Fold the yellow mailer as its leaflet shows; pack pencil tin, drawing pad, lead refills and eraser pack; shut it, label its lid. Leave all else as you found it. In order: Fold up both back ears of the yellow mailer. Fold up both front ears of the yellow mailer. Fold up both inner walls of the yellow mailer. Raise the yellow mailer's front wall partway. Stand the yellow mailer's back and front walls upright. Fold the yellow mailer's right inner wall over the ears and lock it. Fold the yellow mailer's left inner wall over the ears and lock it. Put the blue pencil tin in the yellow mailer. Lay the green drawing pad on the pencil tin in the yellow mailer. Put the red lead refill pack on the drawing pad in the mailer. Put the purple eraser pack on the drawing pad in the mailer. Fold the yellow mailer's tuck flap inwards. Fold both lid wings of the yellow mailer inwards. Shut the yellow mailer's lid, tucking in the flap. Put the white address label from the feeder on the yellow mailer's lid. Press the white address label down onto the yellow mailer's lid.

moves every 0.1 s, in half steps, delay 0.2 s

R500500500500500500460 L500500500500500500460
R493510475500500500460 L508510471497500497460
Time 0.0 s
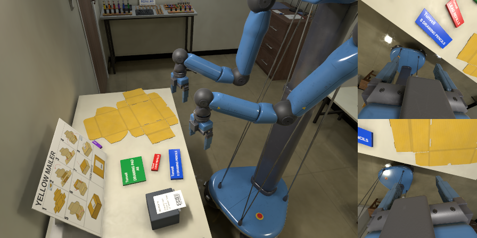C540 R503688515500600500444500583094e579655514 L525692436500600500444500583094e603645428

R482526434503500501460 L521524424491502493460
R475536409503498503460 L527534394488502490460
R474540401503498503460 L528536387485502489460
R474538401503500503460 L530538386483502489460
R472538404503500503460 L529538389483504489460
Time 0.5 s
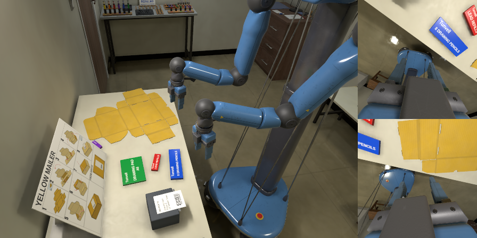C540 R499694501499600502443498582055e576654513 L529697419506600493445509583051e605646425

R472536404506498504466 L530536391485504489470
R474534401508498505500 L530534391486504490500
R476532400510498509500 L530534391488504492500
R476532400515496511500 L531534388491504493500
R475532398518494513500 L533534387492504495500
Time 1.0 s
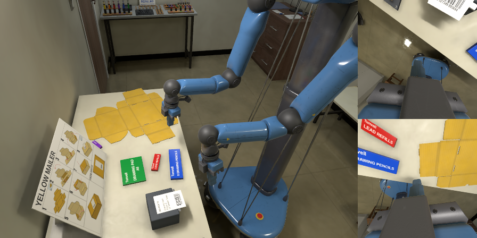C540 R491704473495599509443490581000e566652505 L537708388515597479450526582000e606646417

R475530398520494514500 L531532390490502495500
R477528404518496513500 L523522419492502496500
R477528410512496510500 L511508466
R482524430509498507500 L500500496
R493512464
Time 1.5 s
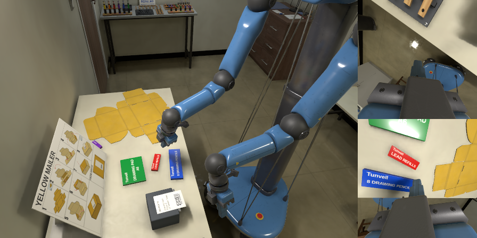C540 R484713446483595526441469575000e553645486 L544716361519594472453534582000e605644408

hold
R501498502
hold
hold
hold
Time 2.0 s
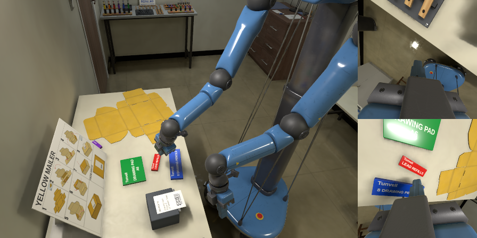C540 R482716439481594529442466574000e547638477 L544716362519594472453534582000e605644408

B500497500
B500492499
B501484498
B501477497
B501470496
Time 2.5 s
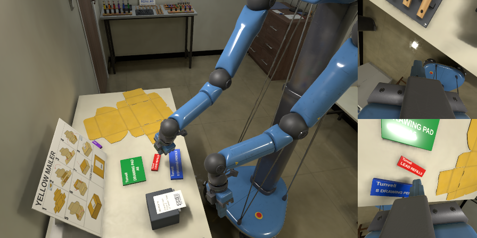C540 R481716441481594529442466574000e546638478 L543716363519594472453534582000e604644409

B501464495
B501459494
B501454494
B501449493
B501445492
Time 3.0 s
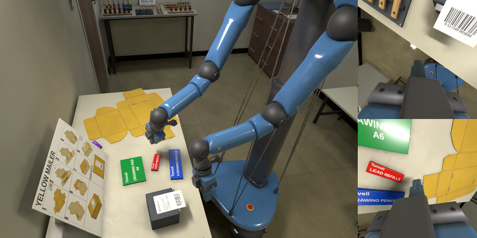C540 R468716460482594529443466575000e536638494 L529716381519594472455534583000e593644424

L499498503 B502442492
B502439492
B502437492
B501436491
B501436491
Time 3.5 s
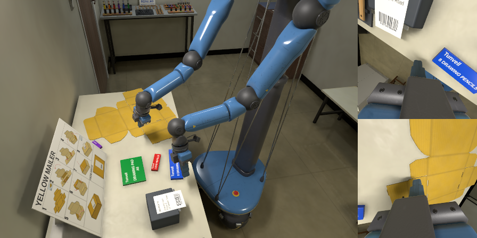C540 R449716491482594529446466577000e519638522 L508716410518594471457534584000e573644451

B502436491
B502437492
B501439492
B501442492
B502445492
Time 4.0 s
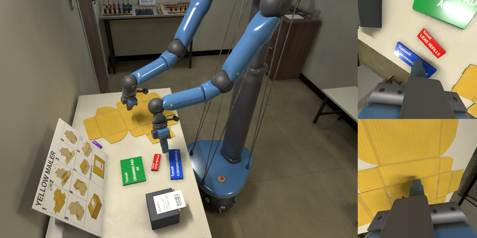C540 R429716526484594530448466578000e499638555 L485716444517594470460534585000e551644482

B502449493
B501455494
B501460495
B501465495
B501471496
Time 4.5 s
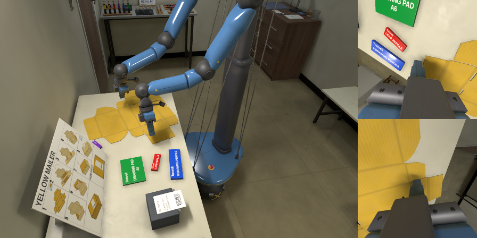C540 R414716555484594530450466580000e485638583 L467716471516594470463534586000e535644508

B501478497
B501485498
B500492499
hold
hold
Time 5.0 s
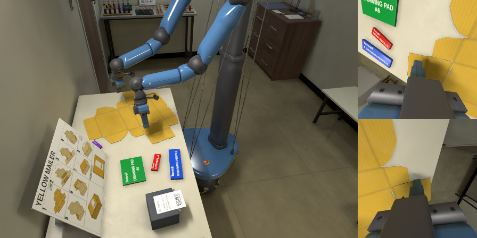C540 R407716568485594530451466581000e477638597 L459716484516594469464534587000e526644522

hold
hold
hold
hold
R501502502 L501502502
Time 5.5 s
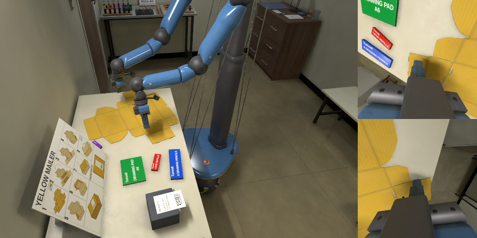C540 R408716567485594531451466580000e477638597 L460716483515594470464534587000e526644522

R502512499e500512500 L502512499e500512500
R501520497e500522500 L501520497e500522500
R499518498e500522500 L499518498e500522500
hold
hold
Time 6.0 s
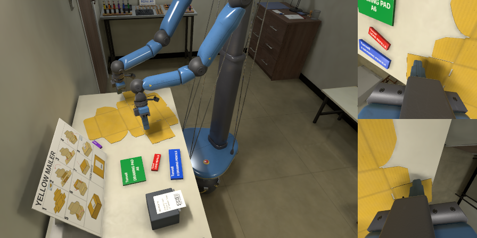C540 R408719568485594531451466580000e477641597 L460719483516594470464534587000e526646522

L501500502
hold
hold
R498524505 L473516491
R496546512 L448530485
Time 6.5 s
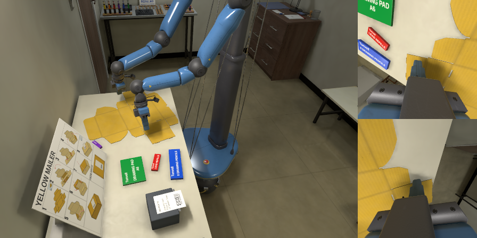C540 R408719568485594531451466580000e477642597 L460719484516594470464534587000e526648522

R495536510 L458528490
R497514503 L484522497
L498512501
L503502501
hold
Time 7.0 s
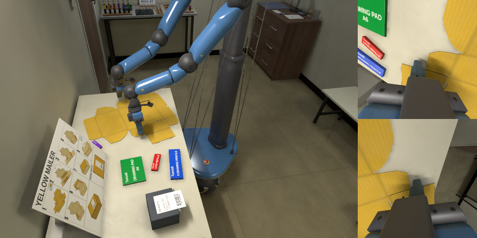C540 R406727570485594531451466580000e475640596 L452726481516594470464534587000e514640519

hold
hold
hold
L497500499
R499500498 L499500498
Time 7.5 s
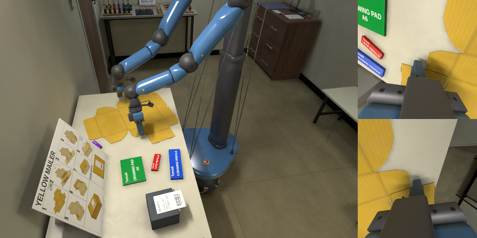C540 R407726570485594531451466580000e475640596 L452726482515594470464534587000e514640519

hold
hold
hold
L500500500
R500506500 L496506501
R499522498 L494522507
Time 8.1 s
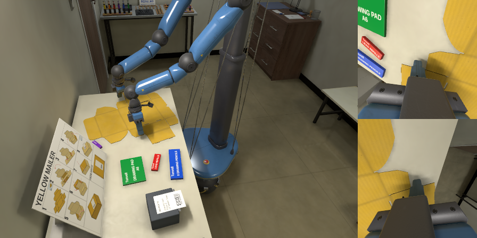C540 R407726569485594531451466580000e474640596 L452726481515594470464534587000e514639519

R499530496 L493528509
R499524498 L495522504500502504500
R500516500499498503500 L498516501500502506500
R502510499497498503500 L503514501500502506500
R502508499495498504500 L500508500
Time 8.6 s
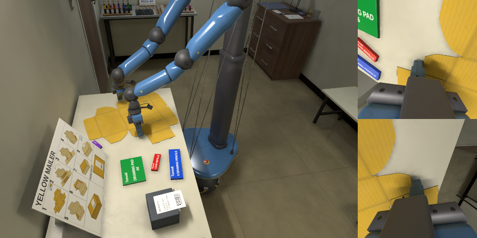C540 R406732569485594531451466580000e470635593 L450731482514594469464534587000e509635518

R501508502 L502508499500500504500
R501508502496500501500 L500508500
hold
hold
R504506494 L496506508501502502500
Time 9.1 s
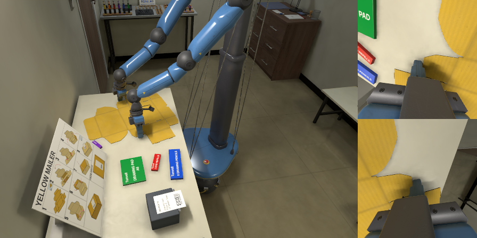C540 R407733569481594527451467581000e472637594 L451733482510595469463532587000e511637518

R508504488500498500500 L495504515
R510504488 L495504515
R505502492496500501500 L495502510501500504500
R504498492492496512500 L495496508494504513500
R504490492487490522500 L495488508487510522500
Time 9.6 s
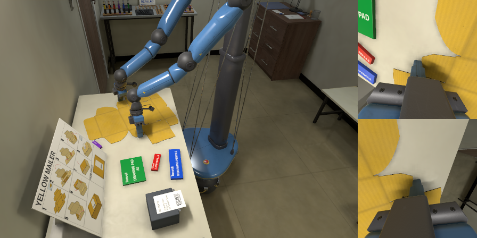C540 R407733568481594528451466580000e473638594 L450733483509594468464533587000e512638519

R506482493486490526500 L497482510485512527500
R509474490477502519500 L497474514499498530500
R509470484463518505500 L494470517518480532500
R509470479451518488500 L488470519539480530500
R511472472442508475500 L482474526556492530500
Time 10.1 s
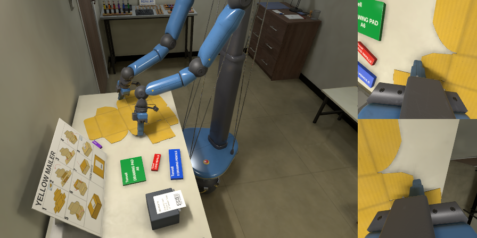C540 R408730567464592517455467583000e487649605 L450730484491592461460533585000e529649524

R515476467439502467500 L480476533561500533500
R519478459439500467500 L478478538561502533500
R527490445456492469500 L471492554549508518500
R531502433481482473500 L463500561532516499500
R531512433500480472500 L463512561522518483500
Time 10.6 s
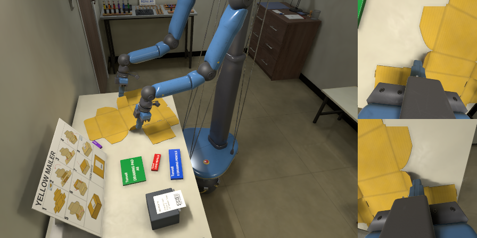C540 R412722561484594471462521590000e490652614 L447722491467594505450478584000e538652520

R528520445512484470500 L469520554520516473500
R526528454512490474500 L477528547514512475500
R520542463506494487500 L481542539
R516542475 L488542530503502497500
R511522489500500500500 L497520514502500499500
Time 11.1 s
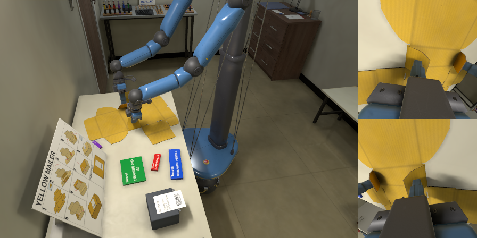C540 R419726545514594469457534584000e475642602 L438726506483594530457466584000e518642515

R501492504 L504490499
R496460517 L514462486
R493440526 L520442480
R495436532 L524436478497500499500
R498440535505500502500 L528438479495500498500
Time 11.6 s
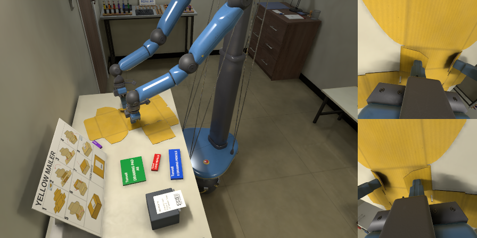C540 R420727543515594470457534584000e473641600 L437727509485594531457465584000e515640515

R504450539508502504500 L533446481492498495500
R515462546510502505500 L548460484486498492500
R531476559517502506500 L565476491484498491500
R548492576526502512500 L587494499476498488500
R562508586531504514500 L606510503468498484500
